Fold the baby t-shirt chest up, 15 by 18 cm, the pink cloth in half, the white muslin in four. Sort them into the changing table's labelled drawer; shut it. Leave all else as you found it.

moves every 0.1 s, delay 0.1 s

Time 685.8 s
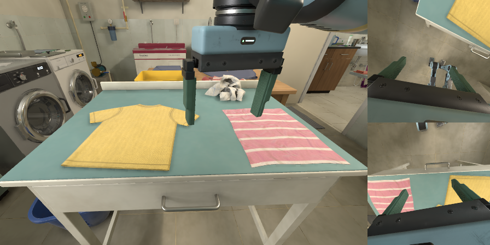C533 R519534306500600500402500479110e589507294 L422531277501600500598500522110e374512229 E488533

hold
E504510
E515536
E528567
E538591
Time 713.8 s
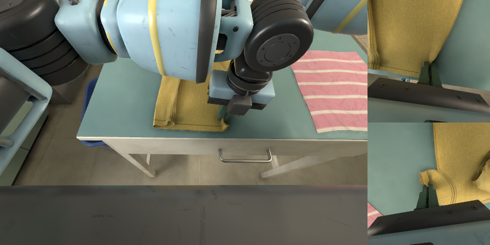C562 R545585347494600501401494509003e602532292 L524584299494600501599506491004e451532299 E500562

R497495500500500499500 L499498500499500498500
R496491500500500498500 L499497501500500498500
R496489500500500497500 L500495500500500498500
R496489500500500497500 L500494500500500497500
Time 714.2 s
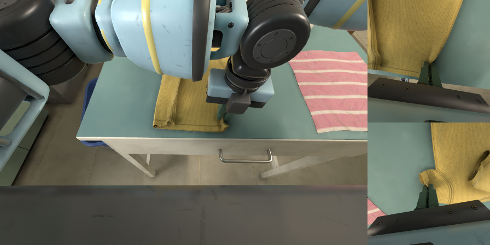C562 R544582346496600500401496509003e600530292 L524583299496600501599504491004e450532299 E500562

R495489501500500497500 L499495500500500497500
R493488501500500497500 L498495500500500496500
R493488501501500498500 L498494500500501495500
R491487501502500498500 L498493500500501493500
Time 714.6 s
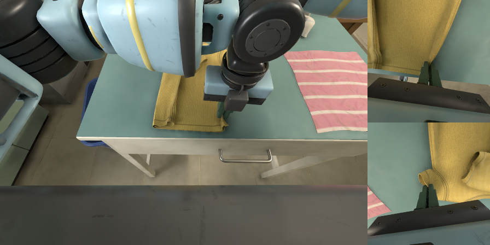C562 R541577347501600501400500509003e597527293 L523580299502600501600498491004e447532299 E500562

R490487501502500497500 L497493500500500492500
R488488501502500497500 L495494501501500492500
R486489501502500497500 L495494501501500491500
R485490501502500497500 L495495500500500491500e479502500
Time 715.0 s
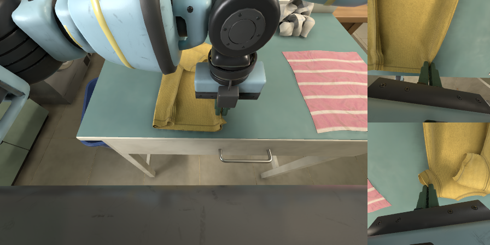C562 R537571347504600504401504510003e592524295 L522577299513599502599487490004e440533300 E500562

R484491501502500496500 L495497500500500492500
R482492501502500496500 L494498501501501493500
R480493502502500496500 L494498500501501493500
R480495502502500496500e476492504 L494497500500500492500
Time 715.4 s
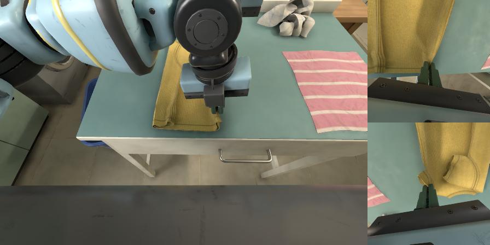C562 R528567348511599507401510510003e582520297 L519576299527596503596474489004e429536299 E500562

R480497502502501496500e476492503 L494498501500500492500
R480498502502501496500 L494499501501501493500
R481500502502500497500 L494500501501501494500
R483504502502500497500 L494502500500500494500
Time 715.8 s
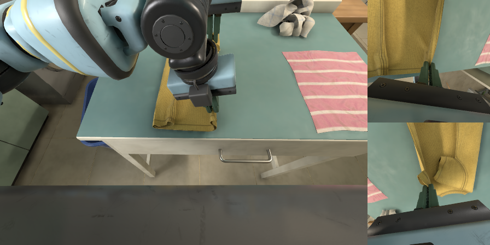C562 R519566349516598510402515511003e572518298 L516575300537593504592464488004e421539298 E500562

R483505502502500497500 L495502501501500494500
R484506501502500497500 L495502500501500495500
R485506501502500498500 L495502500501501495500
R487506501501500498500 L495502501501501495500
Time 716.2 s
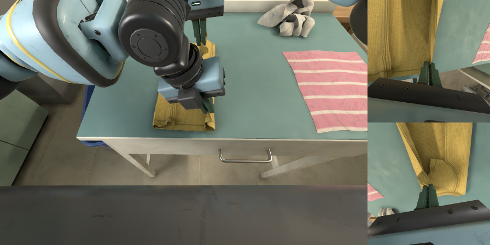C562 R512569350520597513402519512003e564519299 L514576300545589505589456487004e415543297 E500562

R488506501501500498500 L495503501500500495500
R489507501501501498500 L496503500500500496500
R490507501501501498500 L497503500500501496500
R492507501 L497503500500501496500
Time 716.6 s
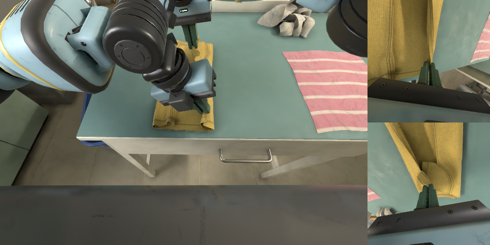C562 R508571350523596513403521513003e559520299 L513577300550587505586451486004e411546295 E500562

R492508501501500499500 L497502500500500496500
R493508501 L497502501500500497500
R494507500500500499500 L497503500500500497500
R495507500500500498500 L497503500500500497500
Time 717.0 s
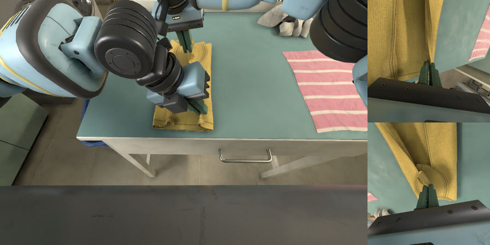C562 R504574350524596514403522513003e555522299 L511578300554584505583447486004e407549293 E500562

R496506500 L498502500500501498500
R498504500
R500501501 L500501501
hold
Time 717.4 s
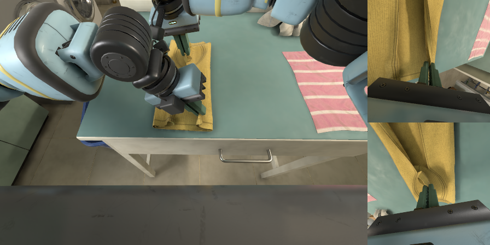C562 R503577350526596514404524513003e552523299 L510579300556582505582445485004e405550292 E500562

hold
hold
R500503500500500502500
R501505500500499504500
R502506500501499504500
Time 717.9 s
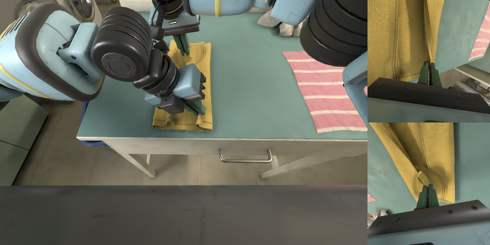C562 R503577350524596514403523513003e552523299 L510579300556583505582445485004e405550292 E500562

R501506499501499504510
R498504500500499505507
R495501501500499505509
R494500501500500505500
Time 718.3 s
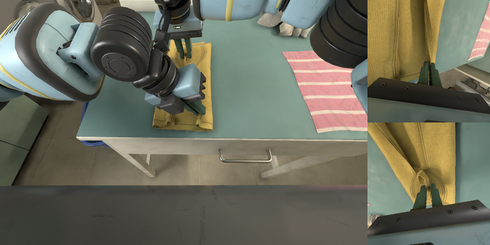C562 R503579350518597516402516512009e557524300 L510579300556583505582445485004e405550292 E500562

R494501500501499505511
R494501500501499504500
R492500501501499504500
R490500501501499503500
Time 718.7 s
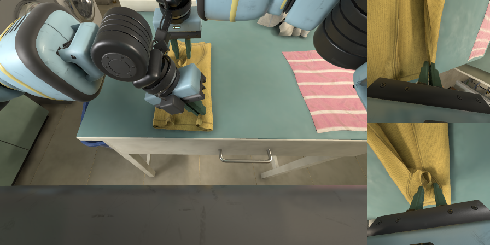C562 R500579351511598517401509511024e559525300 L510579300556583505582445485004e405550292 E500562

R489501501501500503500
R487501501501500502500
R487501501501500502500
R487501501501499502500
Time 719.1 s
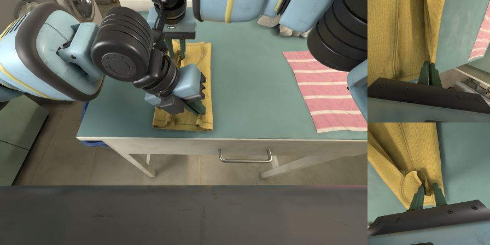C562 R496580351506598518401505510024e557526300 L510579300556583505582445485004e405550292 E500562

R488500501501499502500
R491500501502500502500
R494500501502500503503
R496497500501499503500
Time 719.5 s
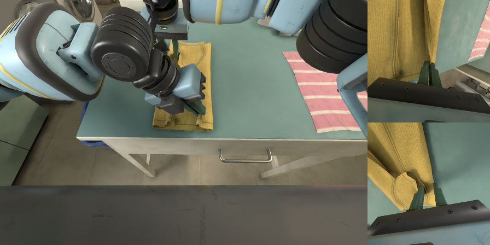C562 R491580351503598520400501510024e554527299 L510579300556583505582445485004e405550292 E500562

R498493500500499504500
R498488500500499505500
R499485500501499505503
R499485500500499505500
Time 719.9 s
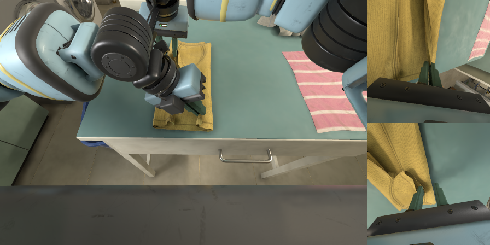C562 R489577352497598521400495508027e556526300 L510579300556583505582445485004e405550292 E500562

R500486500499499504500
R504489501499499503500
R511491501498500503505
R519491502497500503500
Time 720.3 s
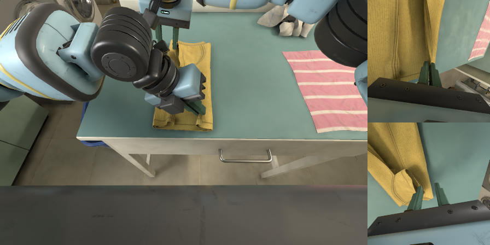C562 R490571352491597520401489507030e559524300 L510579300556583505582445485004e405550292 E500562

R526491504497500502500
R532492504497499502500
R537493505496499503505
R541494506496500503500
